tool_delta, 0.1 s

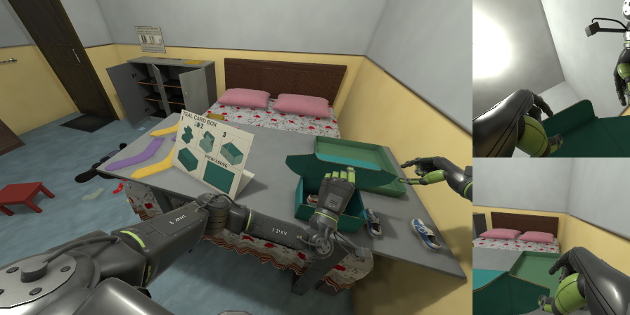R 547 391 382, -35 75 56, 52 -35 78, 25, tips 15 19 125, 15 74 126, 6 44 75, -10 40 66, -22 39 59. L 338 385 359, 55 12 83, -5 99 -11, 20, tips 15 -24 124, 15 -74 124, 7 -43 66, -10 -40 59, -22 -40 54. Base. Camera 625, 0 65 76, 100 0 0

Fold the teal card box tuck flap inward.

R500500500500500500499t500500500i500500500m500501500r500500500l500500500 L491494474486501494507t500503500i500495500m500500506r500499504l501501504 B500500500
